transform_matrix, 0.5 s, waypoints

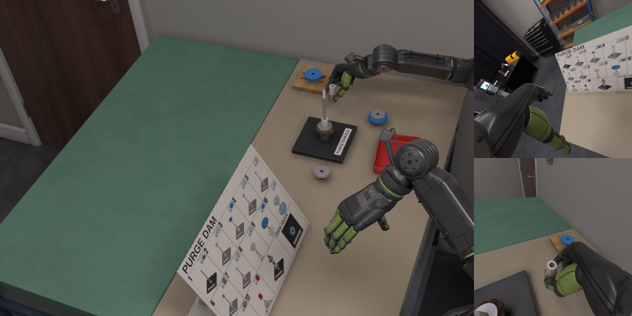R 330 -676 85, 49 9 -86, 17 -99 -1, 11, tips 15 29 124, 15 66 125, 7 45 63, -10 42 56, -22 42 51. L 525 74 365, 0 0 -100, -100 0 0, 96, tips 15 12 123, 21 -106 124, 4 -106 125, -13 -107 122, -28 -104 102. Base. Camera 838 887 1459, -8 -71 -70, -97 21 -10
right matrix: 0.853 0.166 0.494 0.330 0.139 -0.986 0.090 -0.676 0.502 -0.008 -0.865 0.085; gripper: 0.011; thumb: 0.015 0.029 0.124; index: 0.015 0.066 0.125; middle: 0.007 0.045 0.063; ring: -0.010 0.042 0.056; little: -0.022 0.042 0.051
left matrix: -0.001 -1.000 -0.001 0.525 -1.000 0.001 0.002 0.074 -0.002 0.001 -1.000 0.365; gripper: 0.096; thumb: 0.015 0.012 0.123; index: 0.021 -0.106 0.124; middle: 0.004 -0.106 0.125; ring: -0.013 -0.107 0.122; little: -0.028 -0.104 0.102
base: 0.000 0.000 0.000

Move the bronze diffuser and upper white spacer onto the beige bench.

right matrix: 0.853 0.163 0.496 0.325 0.138 -0.987 0.087 -0.685 0.504 -0.006 -0.864 0.026; gripper: 0.000; thumb: 0.017 0.049 0.118; index: 0.019 0.048 0.119; ring: -0.010 0.042 0.057; little: -0.021 0.042 0.051
left matrix: 0.000 -1.000 -0.001 0.525 -1.000 0.000 0.002 0.075 -0.002 0.001 -1.000 0.364
